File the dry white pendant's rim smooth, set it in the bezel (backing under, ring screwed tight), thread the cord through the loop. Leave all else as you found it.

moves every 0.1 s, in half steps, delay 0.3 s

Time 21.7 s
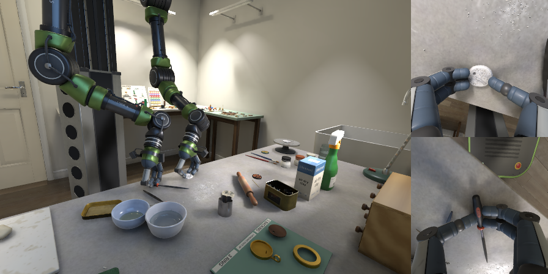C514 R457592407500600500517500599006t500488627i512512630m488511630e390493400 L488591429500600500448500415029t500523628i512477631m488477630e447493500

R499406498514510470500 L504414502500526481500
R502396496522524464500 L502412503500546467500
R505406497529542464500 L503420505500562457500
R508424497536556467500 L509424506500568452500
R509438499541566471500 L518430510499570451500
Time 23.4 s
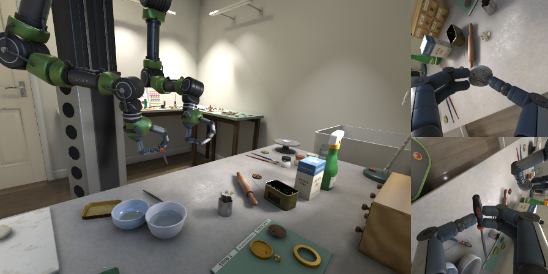C514 R465558416563572529572432511006t500488627i512512630m488511630e360483409 L506554435555571457424564507029t500523628i512477631m488477630e429493519

R557496489555568507500 L556450520499570448500
R558496483555568507500 L556450520498570449500
R560496482556566509500 L554452520500566452500
R561496479556564509500 L539464515500550464500
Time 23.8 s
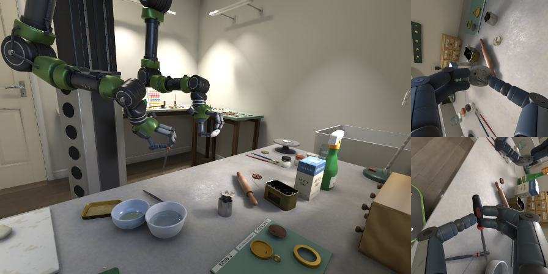C514 R473557419572564526569437463006t500488628i512511630m488511630e363485412 L516545437551556434452582532029t500523628i512477631m488477630e426493519

R563496480559564509500 L523480509
R563496480560562511500 L507492503
R562494478563560511500
R562494478564556513500
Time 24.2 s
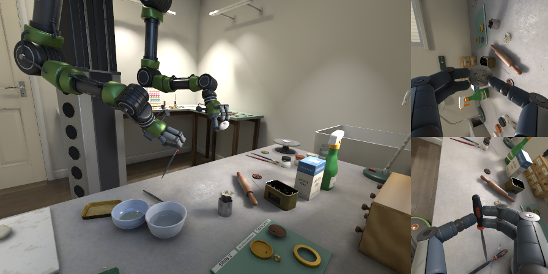C514 R483556416577561517550458424006t500488628i512511630m488511630e369487414 L524537440537543418489590542029t500523628i512477631m488477630e428494515

R562494478566554514500
R564494477568552513500
R564494477569550514500
R564496477570548516500
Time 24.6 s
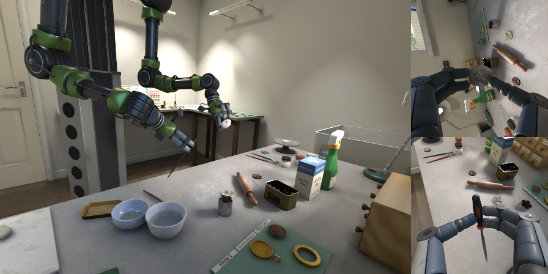C514 R493556413578562511521491403006t500488628i512511630m488511630e376490414 L525537440534542416494590543029t500523628i512477631m488477630e428494515

R564494477573546517500
R564494477573542517500
R562494478576540517500
R561496477576538517500
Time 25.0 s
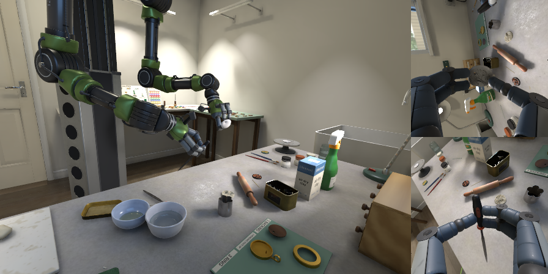C514 R504555409576564513492529405006t500488628i512511630m488511630e385492412 L525537440534542416494590543029t500523628i512477631m488477630e428494515

R561496477577536519500
R561496477577534519500
R561494477579530518500
R561494479580528519500
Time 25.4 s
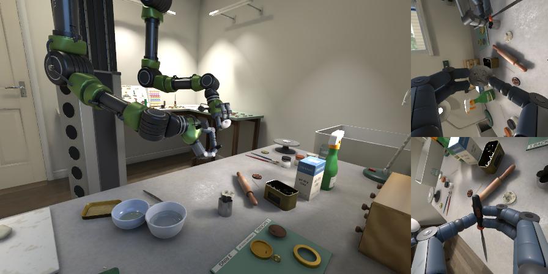C514 R514554406574564523468563429006t500488628i512511630m488511630e395494409 L525537440534542416494590543029t500523628i512477631m488477630e428494515

R561496479580526519500
R562496481580526519500
R558496483577522519500
R541496490556516513500
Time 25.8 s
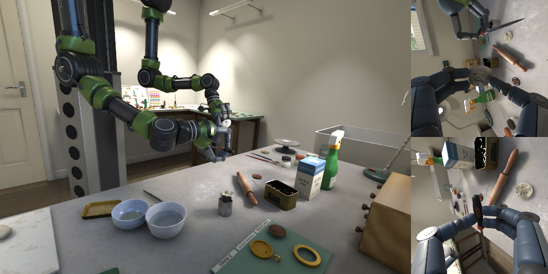C514 R524554402572558537451581469006t500488628i512511630m488511630e405494405 L525537440534542416494590543029t500523628i512477631m488477630e428494515

hold
Rt500508496m500492495
hold
Lt500488494
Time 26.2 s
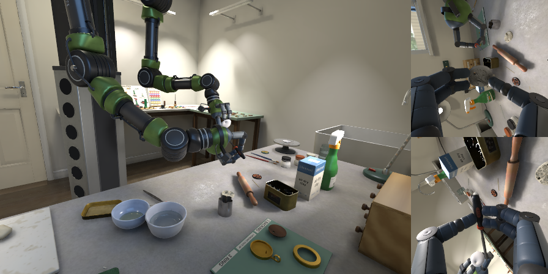C514 R534553400572547551441580510006t500488628i512511630m488511630e417493400 L525537440534542416494590543029t500523628i512477631m488477630e428494515

R498498501
R497494509502502503500
R490490525509504506500
R482480550510504508500 L500498500
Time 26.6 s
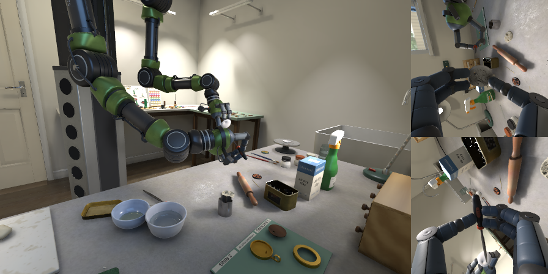C514 R535553400573545552440579515006t500488628i512511630m488510630e417493400 L525537440534542416494590543029t500523628i512477631m488477630e428494515

R475470574508504504500
R469458602 L498498501
R466450627
R481464599
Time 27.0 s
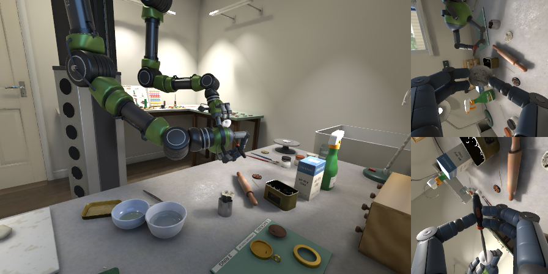C514 R534552403572545552438577519006t500488628i512511630m488510630e414494402 L525537440534542416494590543029t500523628i512477631m488477630e428494515

R508500523
R515512486
R498496511
R488486525
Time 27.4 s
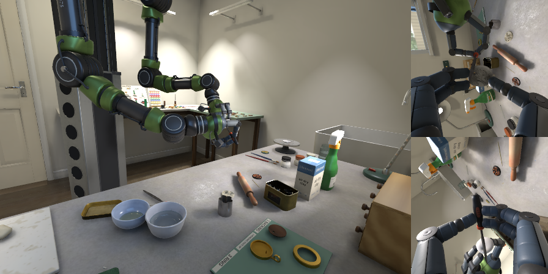C514 R530545420572545552438576520006t500488628i512511630m488510629e402494405 L525536440534542416494590543029t500523628i512477631m488477630e428494515

R502504492
R508510476
R493494512
R488486525
